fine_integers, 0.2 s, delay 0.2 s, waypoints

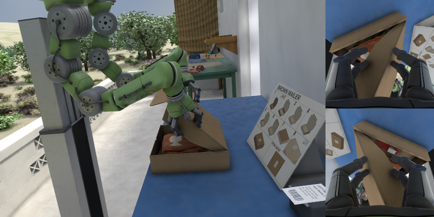R 448 -173 192, 17 45 -87, -91 -27 -32, 54, tips 18 -35 146, 18 35 146, -18 36 147, -18 -35 147. L 448 193 191, 16 -45 -88, 91 -28 31, 54, tips 19 35 146, 18 -35 147, -18 -36 146, -18 36 146. Base. Camera 500 -1163 544, -14 95 -26, 99 11 -12
44809,-17296,19197,-21734,15074,1646,5350,1802,-3471,14617,1842,3479,14638,-1842,3611,14676,-1842,-3482,14668,44816,19283,19126,21813,15059,-1773,5422,1859,3532,14633,1842,-3490,14651,-1842,-3567,14633,-1842,3555,14636,0,0,0

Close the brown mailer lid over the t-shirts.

44391,-17292,17579,-21724,15135,1672,5366,1797,-3487,14618,1842,3506,14639,-1842,3133,14591,-1842,-3096,14690,44440,19273,17574,21804,15109,-1795,5397,1859,3537,14629,1842,-3519,14653,-1842,-3219,14577,-1842,3335,14607,15,18,1
